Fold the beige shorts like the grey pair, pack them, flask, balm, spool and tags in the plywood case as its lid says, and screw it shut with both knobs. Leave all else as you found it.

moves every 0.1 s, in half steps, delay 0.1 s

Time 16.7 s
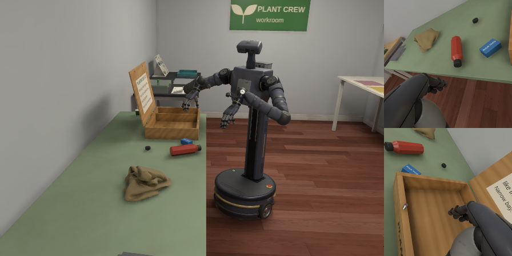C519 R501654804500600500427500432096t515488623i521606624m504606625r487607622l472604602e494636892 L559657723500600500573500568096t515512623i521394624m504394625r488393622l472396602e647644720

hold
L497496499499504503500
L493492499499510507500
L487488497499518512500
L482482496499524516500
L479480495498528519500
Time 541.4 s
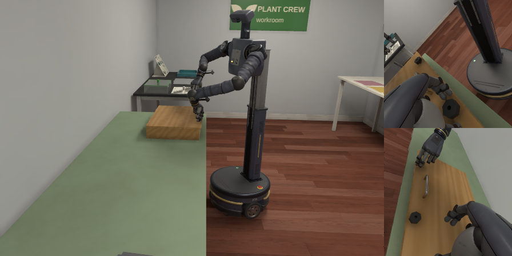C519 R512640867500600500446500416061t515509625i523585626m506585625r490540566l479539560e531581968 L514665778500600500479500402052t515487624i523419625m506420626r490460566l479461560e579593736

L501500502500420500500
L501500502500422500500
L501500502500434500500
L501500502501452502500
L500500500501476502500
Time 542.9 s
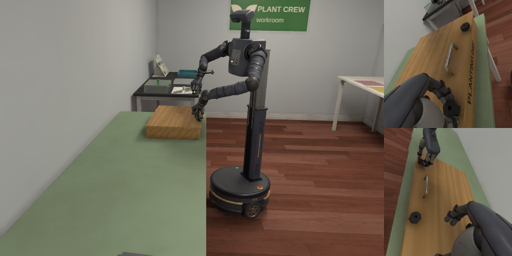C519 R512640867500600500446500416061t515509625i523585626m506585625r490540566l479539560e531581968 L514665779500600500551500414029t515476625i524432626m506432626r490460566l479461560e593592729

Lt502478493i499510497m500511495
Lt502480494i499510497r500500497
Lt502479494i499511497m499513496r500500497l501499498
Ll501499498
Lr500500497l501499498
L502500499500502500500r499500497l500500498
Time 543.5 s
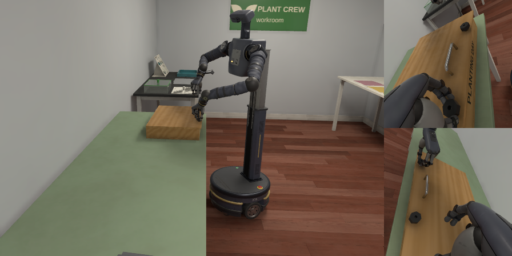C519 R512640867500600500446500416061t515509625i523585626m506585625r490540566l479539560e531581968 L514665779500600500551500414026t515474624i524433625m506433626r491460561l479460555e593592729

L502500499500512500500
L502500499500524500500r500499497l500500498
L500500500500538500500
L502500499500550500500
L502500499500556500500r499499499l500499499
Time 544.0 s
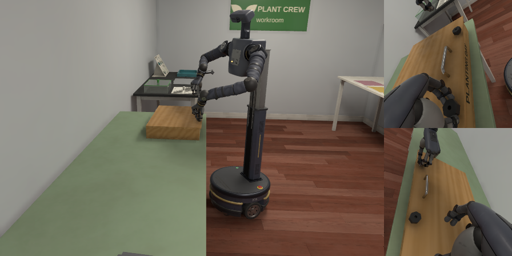C519 R512640867500600500446500416061t515509625i523585626m506585625r490540566l479539560e531581968 L514665778499600500531500405025t516474624i524433625m506434626r491459557l479460552e588593731

L502500499499556498500
L502500499499556498500
L502500499500556500500r500498499l500499499
L501500497500556500500
L501500497500556500500
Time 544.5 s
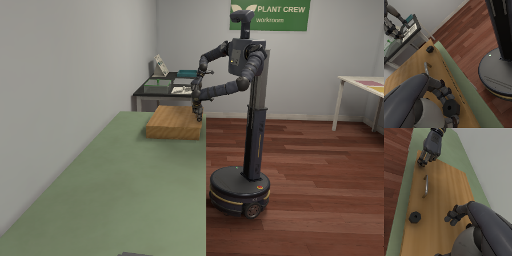C519 R512640867500600500446500416061t515509625i523585626m506585625r490540566l479539560e531581968 L514665778500600500479500402025t516474624i524433625m506434626r490457556l478458551e576593738

L501500497500556500500
L501500497499556498500
L501500497497556499500t500480493
L501500497498556501500
L501500497500556500500
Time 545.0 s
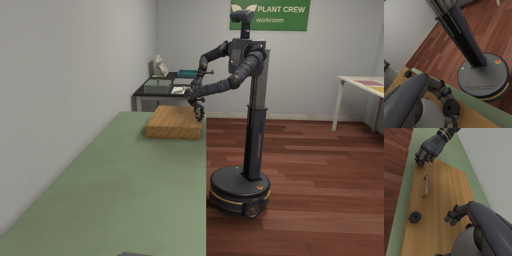C519 R512640867500600500446500416061t515509625i523585626m506585625r490540566l479539560e531581968 L514665778500600500433500426025t516474624i524433625m506434626r490457556l478458551e564591746

L501500497500556500500
L501500497500554500500
L501500497498554501500
L499500498498556501500
L499500498498556501500
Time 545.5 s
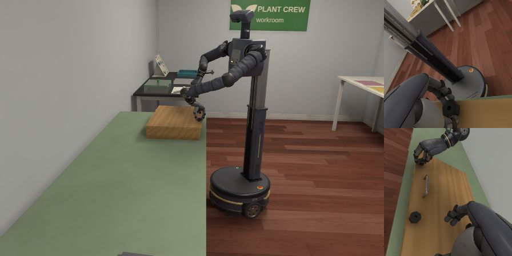C519 R512640867500600500446500416061t515509625i523585626m506585625r490540566l479539560e531581968 L514666778500600500405500469025t515474624i524434625m506434626r490457556l478458551e557589752

L499500498500556500500
L499500498500556500500
L499500498500556500500
L499500498498556501500
L499498498499556503500
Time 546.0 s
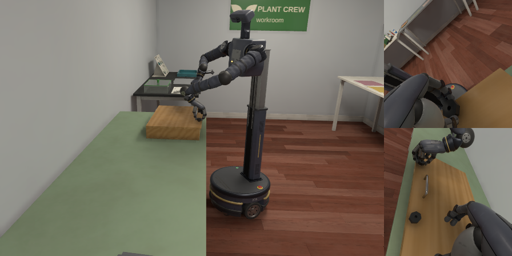C519 R512640867500600500446500416061t515509625i523585626m506585625r490540566l479539560e531581968 L514666778501600500402501520025t515474624i524434625m506434626r490457556l478458551e553587756

L499500498501556502500
L498500496500556500500
L499498498500556500500
L499500498501554502500
L499500498501554502500
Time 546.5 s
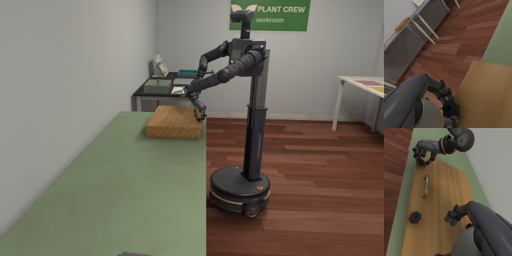C519 R512640867500600500446500416061t515509625i523585626m506585625r490540566l479539560e531581968 L514666778501600500425501567025t515475624i524434625m506434626r490457556l478458551e552583755

L499498498501556502500
L497500499500556500500
L497500499500556500500
L497500499501556502500
L499500498501556502500
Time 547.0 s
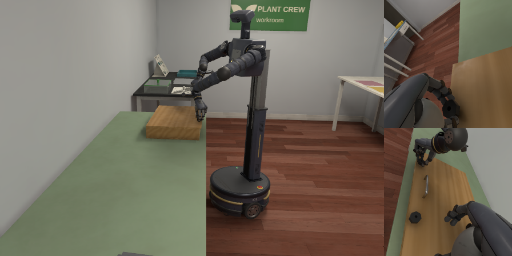C519 R512640867500600500446500416061t515509625i523585626m506585625r490540566l479539560e531581968 L514666778501600500468501595025t515475624i524435625m506435626r490457556l478458551e552579751

L499500498501556502500
L497500499501556502500
L497500499501556502500
L498498501500556500500
L498500501502556499500
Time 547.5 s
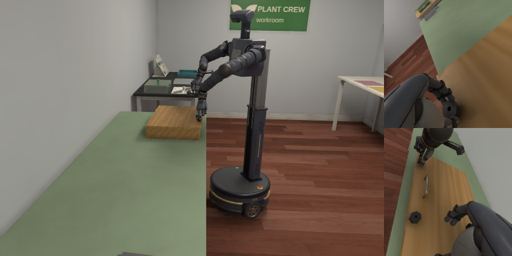C519 R512640867500600500446500416061t515509625i523585626m506585625r490540566l479539560e531581968 L514666778500600499520501598025t515475624i524435625m506435626r490457556l478458551e553573747

L497500499503556501500
L500498500503556501500
L500500500501556502500
L498500501500554500500
L500498500502544499500
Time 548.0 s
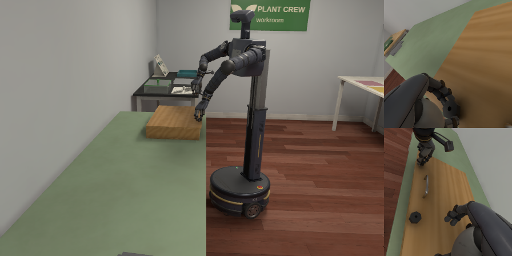C519 R512640867500600500446500416061t515509625i523585626m506585625r490540566l479539560e531581968 L514666778500600499566501575025t515476624i524435625m506435626r490457556l478458551e557566741

L500500500503532501500e518492482
L500500500503516501500
Lt499478494i498507498m500510495
L498500501500500500500
hold
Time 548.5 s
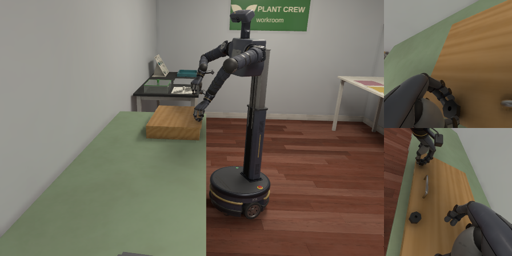C519 R512640867500600500446500416061t515509625i523585626m506585625r490540566l479539560e531581968 L514666779500600500580500561025t516476624i524435625m506436625r490457556l478458551e559565738

hold
Lt500483496i499506499m500507497
Lt500494499i500502500m500503499
Lt500501500i500499500m500499500
Lt500502500i500498500m500498500
L500500500t500503500i500497500m500497500
Lt500504500i500496500m500496500
Lt500511500i500488500m500487500r500502504l501502503
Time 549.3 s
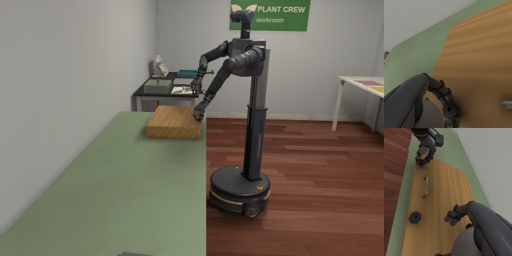C519 R512640867500600500446500416061t515509625i523585626m506585625r490540566l479539560e531581968 L513666779500600500580500561032t515479624i524432625m505432625r490457556l478458551e559565738

Lt500508500i500489500r500501503l500501503
Lt500505500i500491500m501491500r500502507l500501504
Lr500501504l500501502
Ll501503504
Lr500500502l501502503
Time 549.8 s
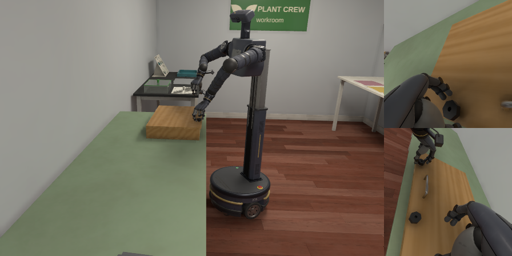C519 R512640867500600500446500416061t515509625i523585626m506585625r490540566l479539560e531581968 L513666779500600500580500561052t515487624i524420625m506420625r490459562l478460555e559565738

L500500500500498500500r500500502l501501503
L500500500500484500500r500500502
L500498500500464500500r500500502
L500498500500442500500l500499501
L500500500500428500500r500501501
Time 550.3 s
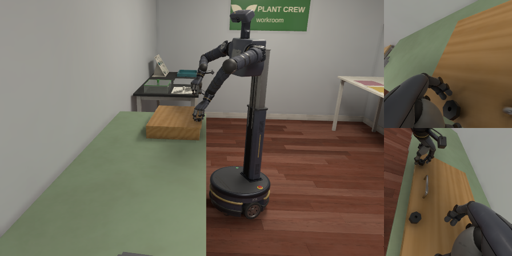C519 R512640867500600500446500416061t515509625i523585626m506585625r490540566l479539560e531581968 L513665778500600500567500574052t515487624i524420625m506420625r490459565l479461559e557568741

L500500500500420500500r500501501
L500500500500418500500
L500500500500418500500
L500500500500420500500
L500500500500420500500
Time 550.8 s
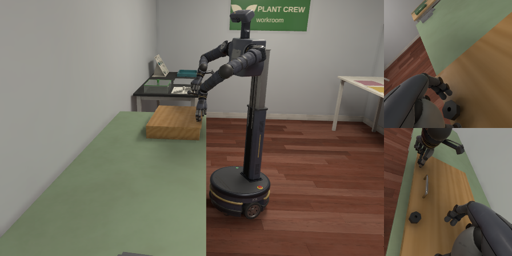C519 R512640867500600500446500416061t515509625i523585626m506585625r490540566l479539560e531581968 L513665778500600500499500600052t515487624i524420625m506420625r490460566l479461559e553578749

L502500499500420500500
L502500499500418500500
L500502500500418500500
L499500498500420500500e490506516
L501500497500420500500
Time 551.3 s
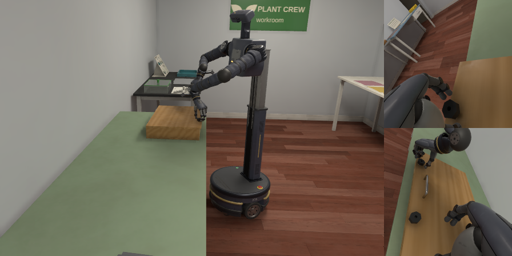C519 R512640867500600500446500416061t515509625i523585626m506585625r490540566l479539560e531581968 L514666778500600500430500571052t515487624i524420625m506420625r490460566l479461559e552584755

L499498498500420500500
L502500499500418500500
L502500499500418500500
L502500499500420500500
L502500499500420500500
